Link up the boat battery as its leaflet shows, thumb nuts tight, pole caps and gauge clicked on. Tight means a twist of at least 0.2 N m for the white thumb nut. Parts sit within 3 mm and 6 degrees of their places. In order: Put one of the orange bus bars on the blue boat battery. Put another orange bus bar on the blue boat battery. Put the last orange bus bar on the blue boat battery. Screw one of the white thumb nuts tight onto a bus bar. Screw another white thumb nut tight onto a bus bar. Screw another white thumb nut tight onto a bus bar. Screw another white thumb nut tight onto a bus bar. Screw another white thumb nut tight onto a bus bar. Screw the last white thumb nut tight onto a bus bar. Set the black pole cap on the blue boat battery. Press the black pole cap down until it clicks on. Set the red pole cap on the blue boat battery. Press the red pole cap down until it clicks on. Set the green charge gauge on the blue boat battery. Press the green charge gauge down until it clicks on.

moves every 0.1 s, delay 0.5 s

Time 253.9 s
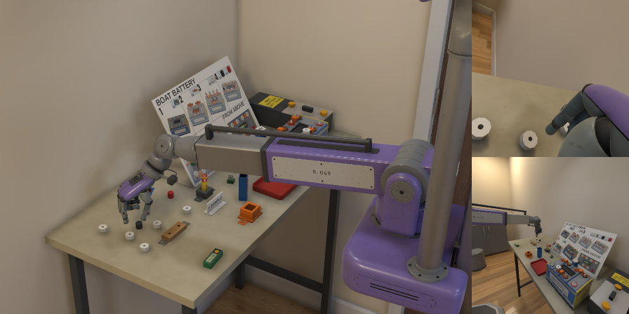C530 R433796672500600500405500468016t515523622i515571623m506536586r491531579l482532570e481743674

R500515499500502500500
R501510500
R501506500
R502503501
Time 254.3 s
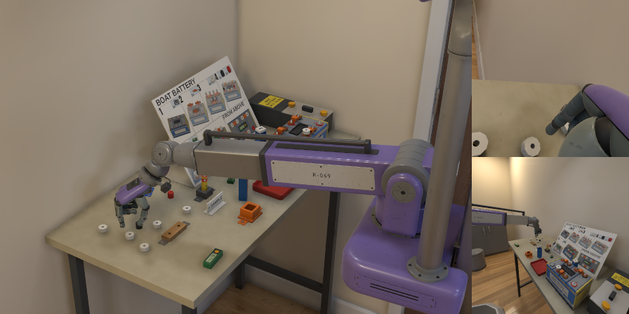C530 R430800669500600500401500485016t515523622i515571623m506536586r491531579l482532570e480747667

hold
hold
Rt500501500i500499500
Rt500505500i500496500
